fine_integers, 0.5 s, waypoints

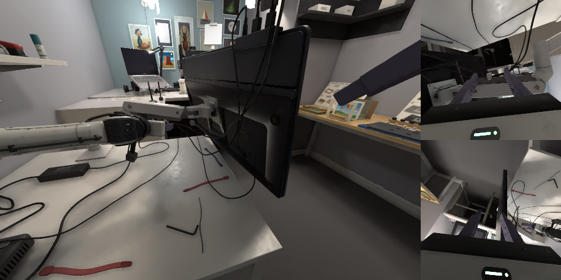R 437 -208 371, 72 21 -66, -42 89 -18, 56. L 684 283 201, 95 11 -30, -9 99 7, 77. Base. Head 7 26. Camera 161 11 400, 89 11 -44, 12 -99 0
43699,-20830,37131,-5894,22161,194,5582,68404,28284,20089,-350,18739,1278,7718,0,0,0,1219,4507

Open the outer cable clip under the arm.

43683,-20793,37151,-5902,22157,198,5582,71398,27795,20008,-348,19069,1281,2332,-13,3,1,1216,4508
